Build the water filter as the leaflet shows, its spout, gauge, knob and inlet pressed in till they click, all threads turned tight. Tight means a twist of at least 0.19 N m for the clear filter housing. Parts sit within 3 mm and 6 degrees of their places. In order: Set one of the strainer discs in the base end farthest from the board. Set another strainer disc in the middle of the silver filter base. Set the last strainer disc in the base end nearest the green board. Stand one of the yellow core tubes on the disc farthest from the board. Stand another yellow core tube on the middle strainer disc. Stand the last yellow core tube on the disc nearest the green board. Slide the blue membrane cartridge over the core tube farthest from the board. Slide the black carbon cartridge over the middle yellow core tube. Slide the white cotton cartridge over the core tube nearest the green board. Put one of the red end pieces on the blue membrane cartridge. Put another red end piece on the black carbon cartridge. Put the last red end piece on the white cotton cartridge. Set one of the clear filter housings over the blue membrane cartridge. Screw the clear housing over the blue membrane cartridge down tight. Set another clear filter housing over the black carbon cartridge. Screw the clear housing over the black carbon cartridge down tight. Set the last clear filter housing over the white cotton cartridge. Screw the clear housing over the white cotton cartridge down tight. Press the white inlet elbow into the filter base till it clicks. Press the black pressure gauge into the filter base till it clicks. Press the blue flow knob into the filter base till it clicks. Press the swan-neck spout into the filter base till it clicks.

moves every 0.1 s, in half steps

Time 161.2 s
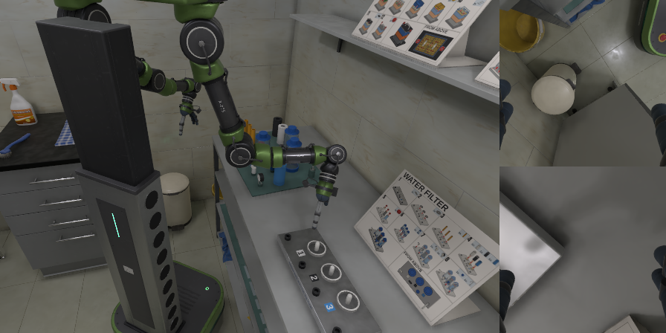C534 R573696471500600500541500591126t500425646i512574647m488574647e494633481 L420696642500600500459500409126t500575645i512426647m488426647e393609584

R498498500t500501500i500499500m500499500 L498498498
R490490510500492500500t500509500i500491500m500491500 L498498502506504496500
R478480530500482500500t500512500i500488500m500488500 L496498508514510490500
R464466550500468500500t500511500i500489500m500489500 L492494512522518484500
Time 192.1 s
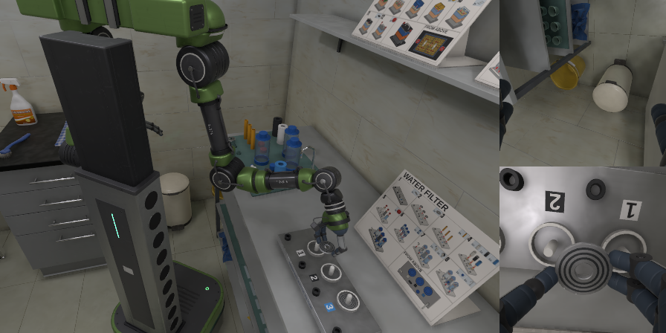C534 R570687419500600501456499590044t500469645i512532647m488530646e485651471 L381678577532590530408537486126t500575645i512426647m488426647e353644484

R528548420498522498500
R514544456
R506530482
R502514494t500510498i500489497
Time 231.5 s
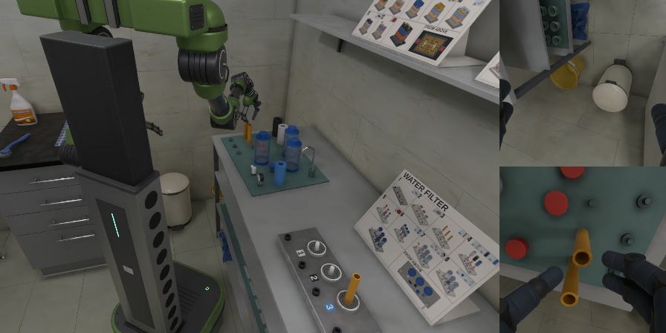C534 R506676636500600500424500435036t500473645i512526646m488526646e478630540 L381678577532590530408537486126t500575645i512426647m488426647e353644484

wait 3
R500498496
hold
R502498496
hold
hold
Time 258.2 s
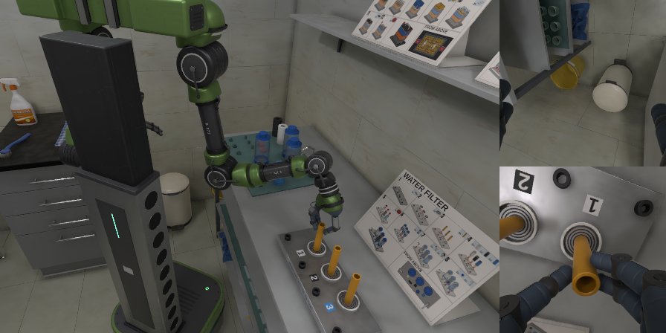C534 R566681437497600503437495578016t500483645i512516646m488516646e480653474 L381678577532590530408537486126t500575645i512426647m488426647e353644484

R498466504t500497500i500504500m500503500
R496438512500498500500t500496500i500504500m500504500
R490422542500490500500t500488500i500513500m500512500
R480430580500480500500t500480500i500520500m500520500
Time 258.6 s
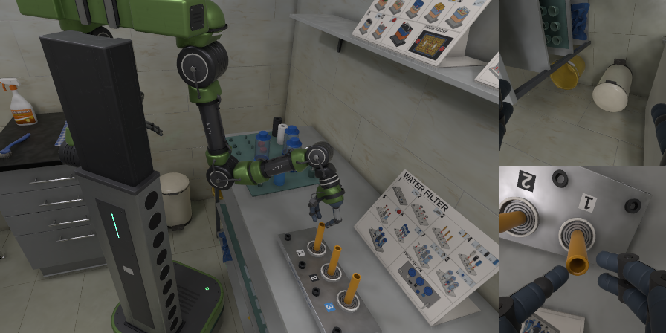C534 R566672440497600503435496576032t500475645i512524646m488524646e481652474 L381678577532590530408537486126t500575645i512426647m488426647e353644484

R472452612500472500500t500479500i500521500m500521500
R466476630500468500500t500486500
R464492638500468500500
R464502640500466498500
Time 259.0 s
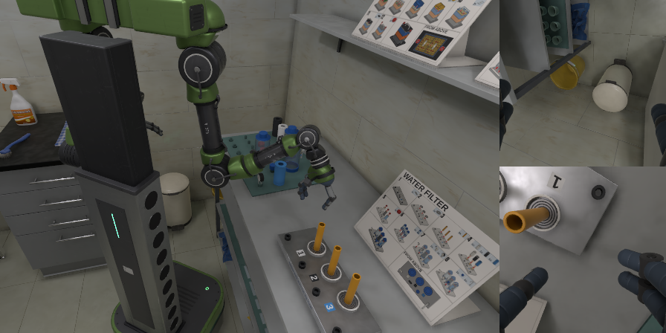C534 R562668457497600502425496566066t500458645i512541646m488541646e475653477 L381678577532590530408537486126t500575645i512426647m488426647e353644484

R464506642500466498500
R464506642500466498500
R466506642502466498500
R466506642502466500500
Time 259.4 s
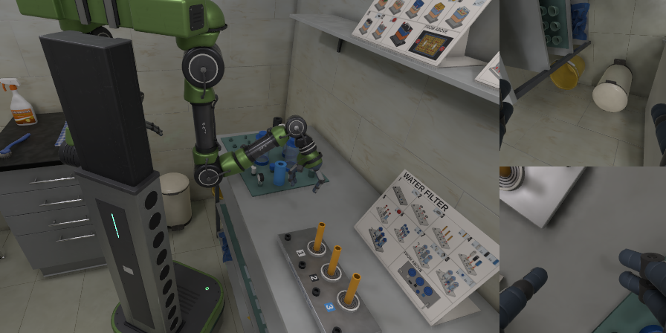C534 R556669482498600500413498549067t500458645i512542646m488542646e467654478 L381678577532590530408537486126t500575645i512426647m488426647e353644484

R466508642502466500500
R466508642502466500500
R464508642502466498500
R464508642502466498500
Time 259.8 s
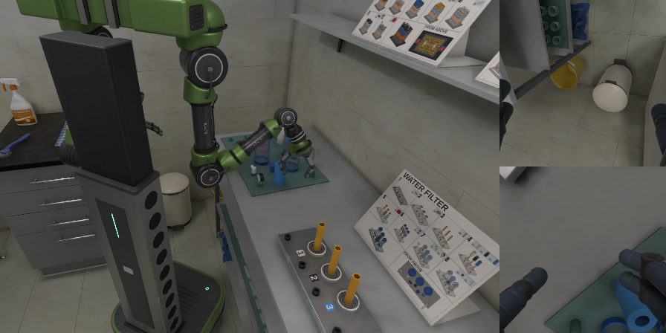C534 R550670504498600500405499532067t500458645i512542646m488542646e465654478 L381678577532590530408537486126t500575645i512426647m488426647e353644484

R464508642502466498500
R466508642502466500500
R466508642502466500500
R466510640502466500500
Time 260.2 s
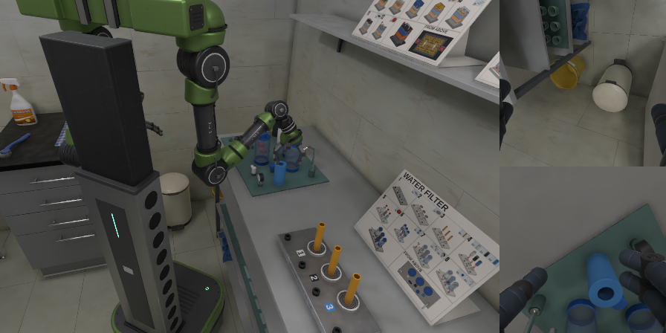C534 R546671524499600499401499516067t500458645i512542646m488542646e468654479 L381678577532590530408537486126t500575645i512426647m488426647e353644484

R468518628502470498500
R472530610502474498500
R480542576502482500500
R490546542
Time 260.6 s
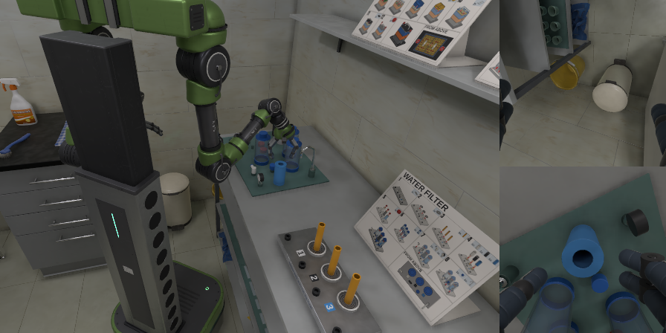C534 R541676543500600499400500501067t500458645i512542646m488542646e471653483 L381678578532590530408537486126t500575645i512426647m488426647e353644484

R496536516
R498520504502498500500
hold
hold
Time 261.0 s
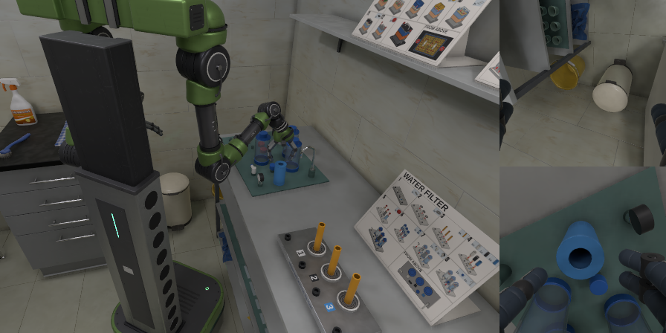C534 R541680544500600500400500499067t500458645i512542646m488542646e471653483 L381678577532590530408537486126t500575645i512426647m488426647e353644484

hold
hold
R500510496
R502522494
R502536494
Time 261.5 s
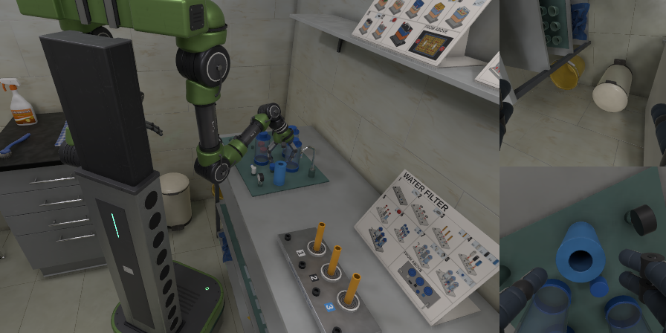C534 R541681544500600500400500499067t500458645i512542646m488542646e470653482 L381678577532590530408537486126t500575645i512426647m488426647e353644484

R502540496
R500542498
R500540498
R498534498
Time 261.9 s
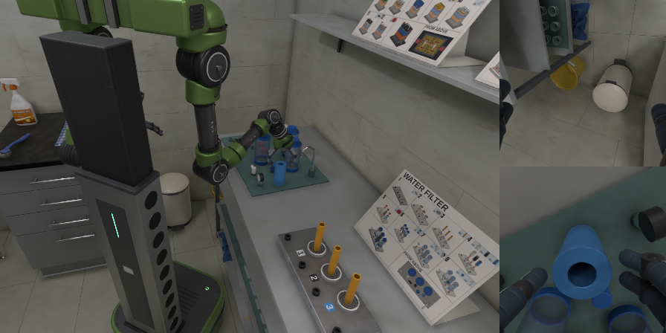C534 R541689544500600500400500499067t500458645i512542646m488542646e469653481 L381678577532590530408537486126t500575645i512426647m488426647e353644484

R500526498
R498516498
hold
hold
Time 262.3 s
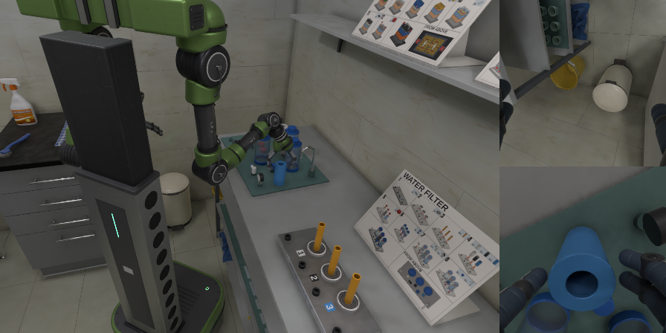C534 R541691544500600500400500499067t500458645i512542646m488542646e469653480 L381678577532590530408537486126t500575645i512426647m488426647e353644484

hold
R500500500
hold
Rt500504500i500496500m500496500
Rt500512500i500488500m500488500
Rt500512500i500488500m500488500
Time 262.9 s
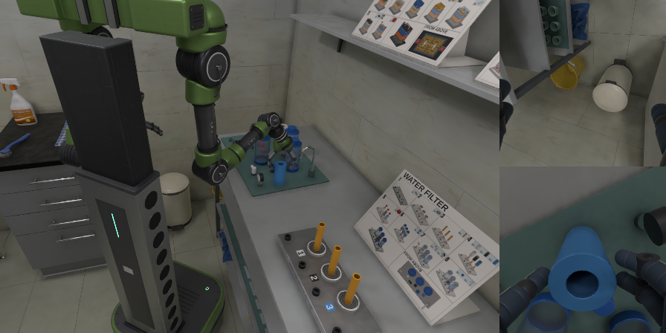C534 R542692544500600500400500499054t500464645i512535646m488536646e469653480 L381678577532590530408537486126t500575645i512426647m488426647e353644484

Rt500502500i500499500m500499500
Rt500507499i500495499m500495499
Rt500513497i500490498m500491498
Rt500517496i500486498m500487498
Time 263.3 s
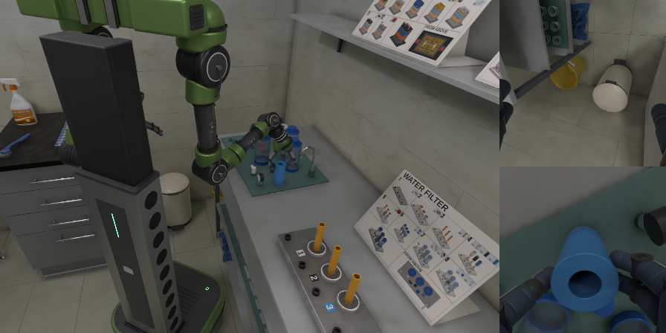C534 R542692544500600500400500499046t500469645i512532646m488532646e469653480 L381678577532590530408537486126t500575645i512426647m488426647e353644484

hold
R498494496t500515496i500486497m500487498
R502468486500504500500
R506440470500508500500
R514426438500518498500
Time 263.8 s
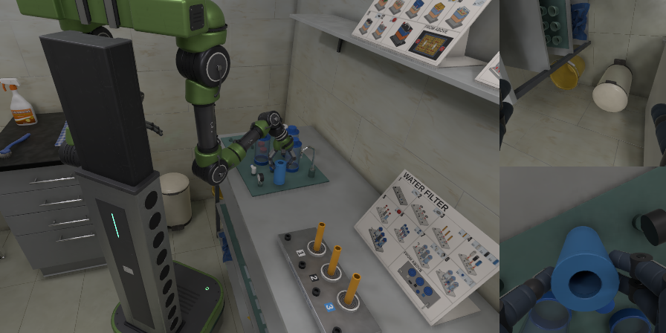C534 R542688542500600500400500501045t500469645i512532646m488531646e469653480 L381678577532590530408537486126t500575645i512426647m488426647e353644484

R522430404500526500500
R528438378500532500500
R530442366500536500500
R530444362498538500500
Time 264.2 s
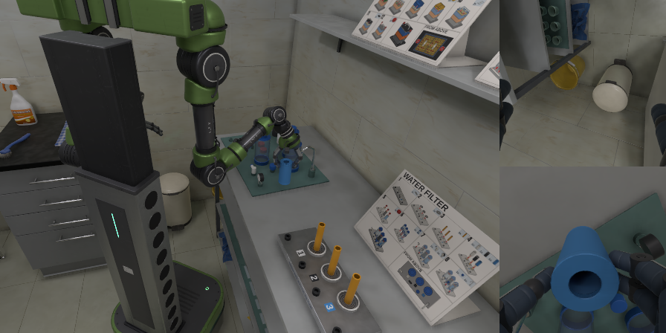C534 R545679529500600501401500514045t500469645i512532646m488531646e467654478 L381678577532590530408537486126t500575645i512426647m488426647e353644484

R532444360498538500500
R532446360498538500500
R532446360498538500500
R532446360498538500500
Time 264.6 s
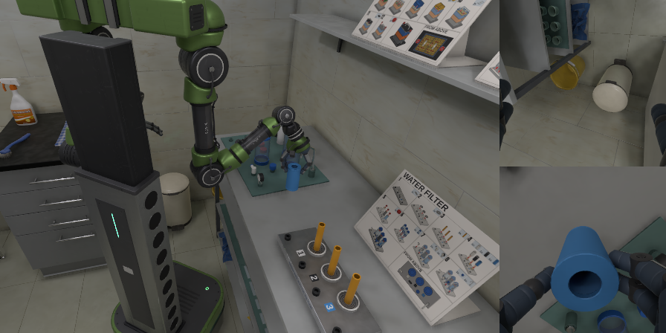C534 R551669504500600501407499536045t500469645i512532646m488531646e466654478 L381678577532590530408537486126t500575645i512426647m488426647e353644484

R532444360498538500500
R532444360498538500500
R532446360498538500500
R534446360498538500500
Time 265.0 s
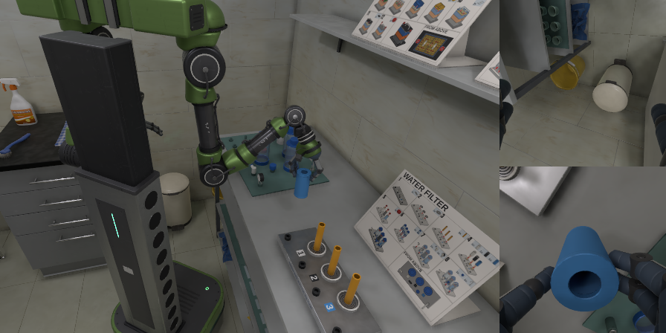C534 R557661483500600501416499554045t500469645i512532646m488531646e472653479 L381678577532590530408537486126t500575645i512426647m488426647e353644484

R532444360498538500500
R532444360498538500500
R532444360498538500500
R532448358498538500500
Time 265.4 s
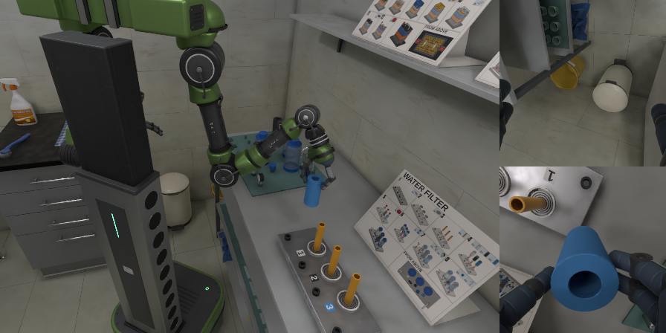C534 R561653464500600501427499568045t500469645i512532646m488531646e484652477 L381678577532590530408537486126t500575645i512426647m488426647e353644484

R534454358498540500500
R534464356498540500500
R534476354498540500500
R532484352498540500500
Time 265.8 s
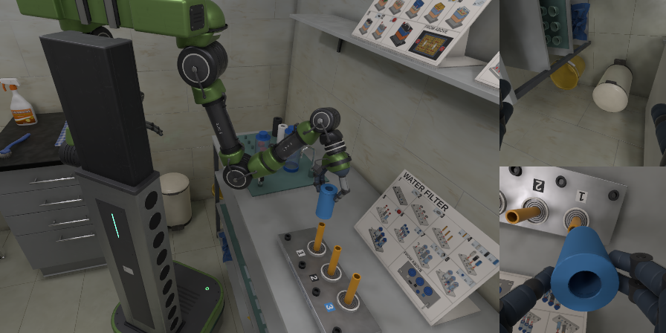C534 R567647442500600501443499582045t500469645i512532646m488531646e497648470 L381678577532590530408537486126t500575645i512426647m488426647e353644484

R532490352498540500500
R532490352498540500500
R534492352498540498500
R534492352498540498500
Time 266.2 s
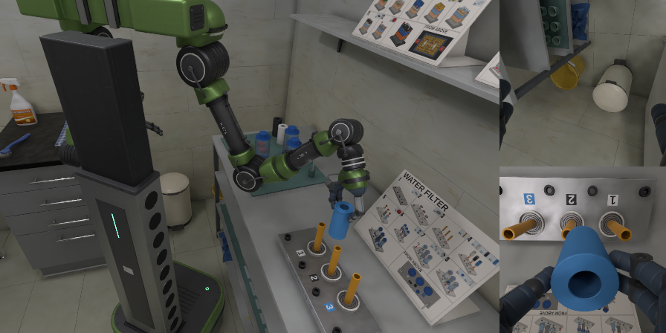C534 R573646419499600501462499593045t500469645i512532646m488531646e506643460 L381678577532590530408537486126t500575645i512426647m488426647e353644484

R534492354498540498500
R530498362498538500500
R526506376498534500500
R520522412498526500500
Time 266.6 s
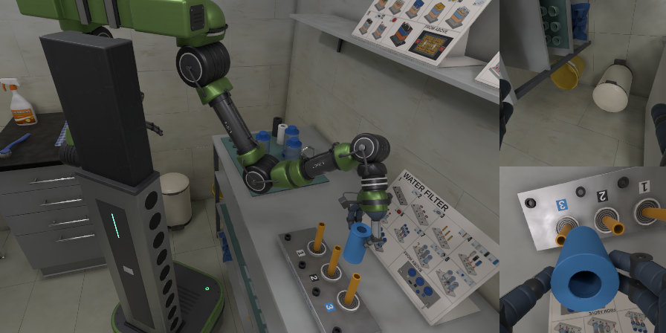C534 R578645396500600501483499599045t500469645i512532646m488531646e514635449 L381678577532590530408537486126t500575645i512426647m488426647e354644484

R512534448
R504532476
hold
hold
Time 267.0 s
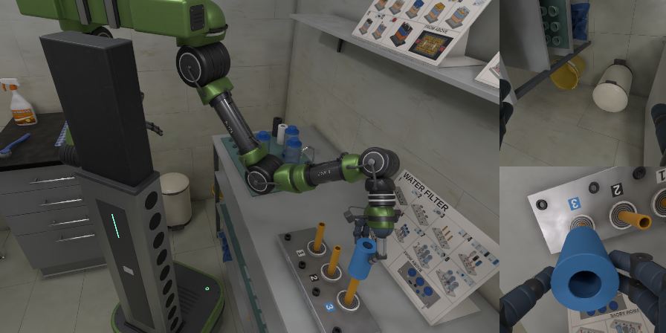C534 R580650387499600501492499600045t500469645i512532646m488531646e515634446 L381678577532590530408537486126t500575645i512426647m488426647e354644484

hold
hold
hold
R500502500500500498500
R500508498502500498500
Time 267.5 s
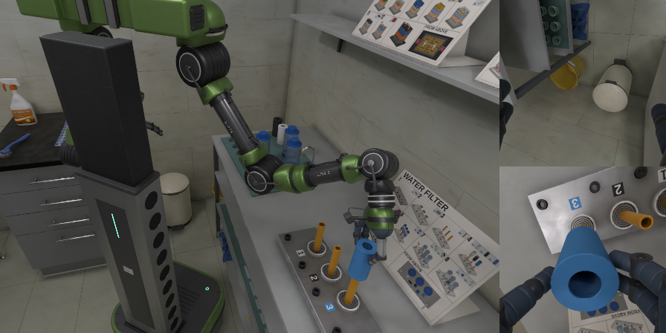C534 R580651387500600500492500600045t500469645i512532646m488531646e515634447 L381678577532590530408537486126t500575645i512426647m488426647e354644484

R500512498
R500516498
R498514500
R498512500
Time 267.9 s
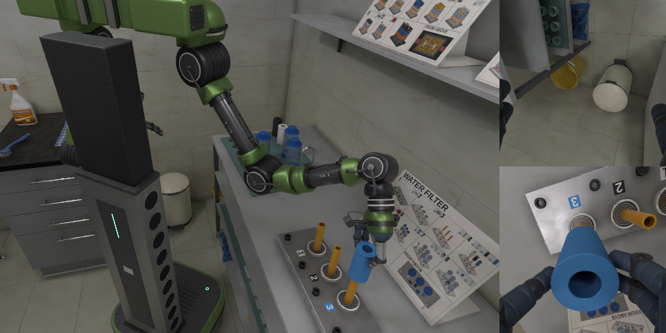C534 R581653386500600501492499600045t500469645i512532646m488531646e514634447 L381678577532590530408537486126t500575645i512426647m488426647e354644484

R498508500
R498510500
R498518500
R498530502
